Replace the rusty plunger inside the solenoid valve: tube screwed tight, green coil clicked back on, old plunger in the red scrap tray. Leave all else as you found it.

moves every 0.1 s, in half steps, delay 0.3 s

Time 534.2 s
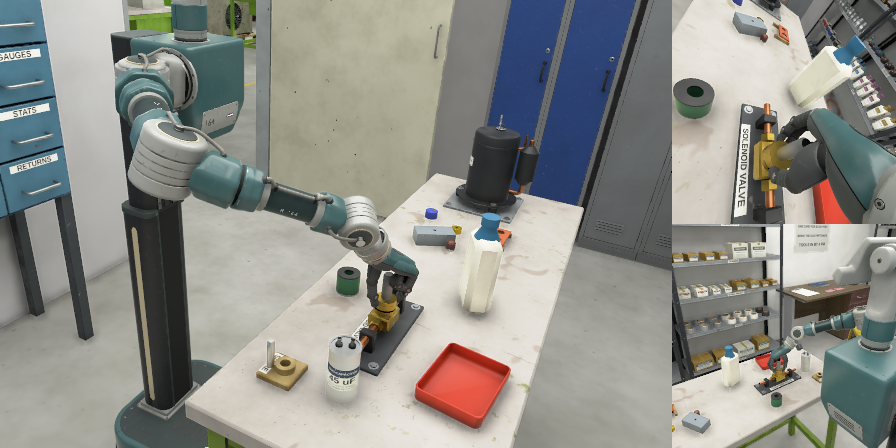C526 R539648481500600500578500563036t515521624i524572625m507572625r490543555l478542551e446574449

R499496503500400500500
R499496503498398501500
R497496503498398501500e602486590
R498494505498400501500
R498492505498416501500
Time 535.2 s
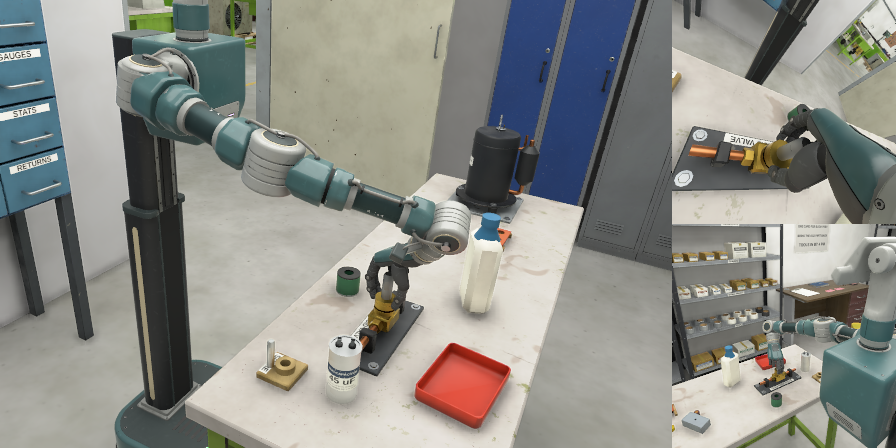C526 R539648481500600502430499572036t516522624i524572625m507573626r490543555l478542551e482582481

Rt500518495i498491498m499490497
Rt500507499i499496500m500496499
R497496503500502500500t500499500i500501500m500501500
R497498503500506500500t500499500
R495498504500512500500t500499500i500502500m500502500
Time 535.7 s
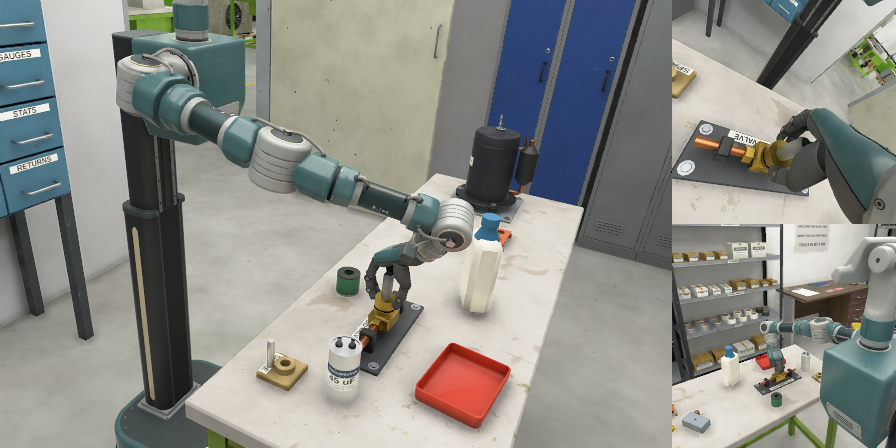C526 R539648481500600500425500567036t516522624i524573625m507573626r490543555l478542551e484582483

R495500504498534501500t500498500i500502500m500502500
R495502502497562499500t500495500i500505500m500505500r500500501l500500501e457500438
R495502502499586498500t499493500i500506500m500505500r500499504l500498504
R494500501502600499500t499495500i500504500r500497505l500499503
R496500502502604499500r500498506l501498505e409504416
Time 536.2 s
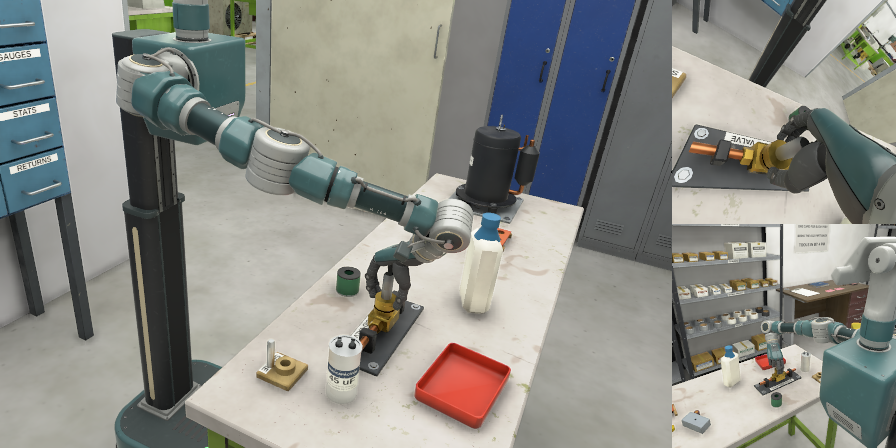C526 R539648482499600500435500576042t516519625i524575626m507576626r490543555l478542551e482582481

R499500503499604498500i499500500r500500504l500500503
R500498504499604498500r500500504l500500503
R500498504501604497500r500500502l500500502e420480449
R497498503501592497500r500500502
R497498503499580498500r500500502e460454474
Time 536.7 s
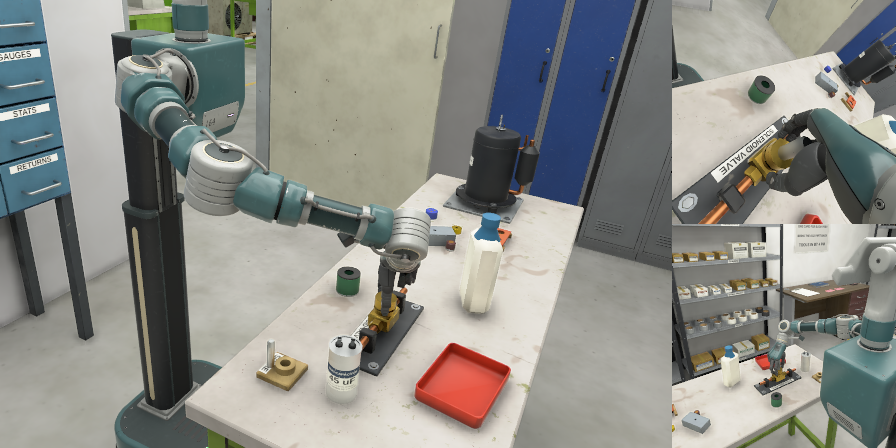C526 R539649481499600499528501596053t515513625i524580626m507581626r490541563l478540557e454582455

R500500504500572500500l501500501e490434487
R500498504502560499500e510422498
R498498505502550499500
R497498503500544500500l500499501
R497500503501544502500
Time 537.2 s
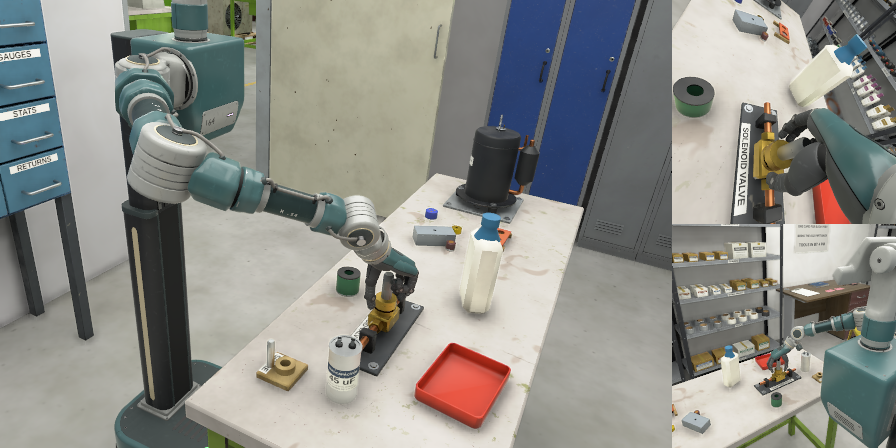C526 R539649481500600499585501553053t515513625i523580626m507581626r490540566l478540558e446571449

R498500505501548502500
R498500505500556500500
R499498503499564498500
R501498502497572499500
R503498501498586501500e537520518
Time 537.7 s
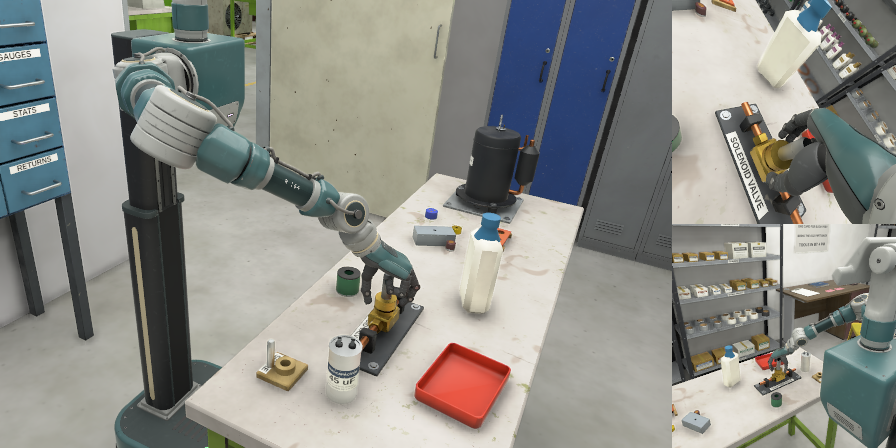C526 R539649481499600500599501511053t515513625i523580626m507581626r490540566l478539560e448560450

R502498504500600500500
R502498504498604501500e567518540
R499500503498604501500
R498500501498604501500e568526553
R498502501499606503500
